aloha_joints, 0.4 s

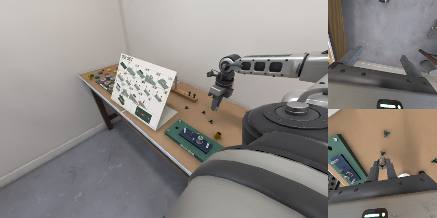R joints 69 110 -84 102 -86 75 -1, 244 -573 891, 0 -1 -100, -13 -99 1, 21. L joints 134 35 -113 86 124 -97 46, 449 187 1144, 0 0 -100, 0 100 0, 110. Torso joints 384. Base. Head -46 40. Camera 99 -61 1267, 53 -55 -64, -72 -70 0
[2.333, 0.618, -1.975, 1.506, 2.166, -1.690, 0.800, 1.00, 1.206, 1.928, -1.464, 1.775, -1.500, 1.310, -0.022, 0.19, 0.384, 0.000, 0.000, 0.000, -0.800, 0.700]

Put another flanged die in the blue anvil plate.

[2.331, 0.620, -1.976, 1.510, 2.164, -1.686, 0.801, 1.00, 1.212, 1.922, -1.473, 2.141, -1.596, 1.302, 0.205, 0.00, 0.386, 0.000, 0.000, 0.000, -0.799, 0.700]
